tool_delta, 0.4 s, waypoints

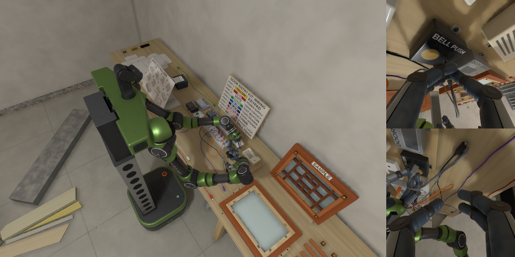R 245 1209 674, -36 76 53, -63 23 -75, 22, tips 0 -20 145, 12 19 147, -12 19 147. L 297 1291 800, 3 77 -63, 93 -26 -27, 0, tips 0 8 145, 12 1 144, -12 -14 147. Base. Camera 1360, 0 79 62, 100 0 0

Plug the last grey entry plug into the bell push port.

R500500500500500500501i500500500m500500500 L506497510t500486493i500507495m500518491 B500500500
